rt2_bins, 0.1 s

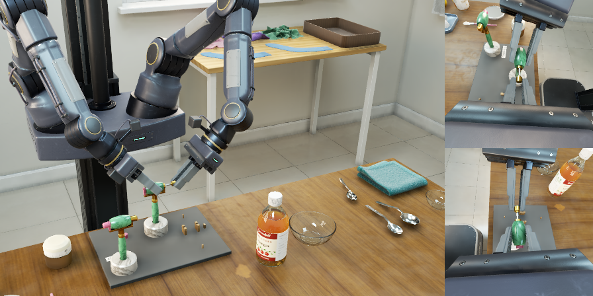R 501 -1 139, 17 66 -74, 98 -1 22, 25. L 501 61 140, -1 -72 -69, -100 1 0, 11. Base. Camera 1553 -327 794, -81 39 -45, 43 90 2

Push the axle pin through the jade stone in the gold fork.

0 128 128 128 128 128 128 255 128 126 128 128 128 128 254 128 128 128
